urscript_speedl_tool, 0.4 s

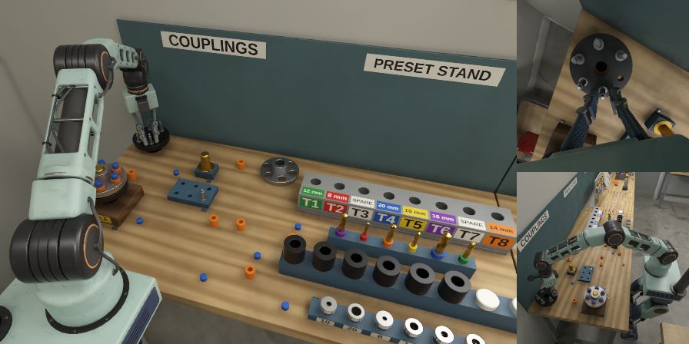R -378 718 1010, 0 100 0, 91 0 43, 24. Base. Camera 797, 0 66 75, 100 1 0

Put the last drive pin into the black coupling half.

speedl(in_tool([-0.004, 0.001, -0.074, 0.00, 0.00, 0.02]), a=5)
rq_move(211)
set_base([0.000, 0.000, 0.000])
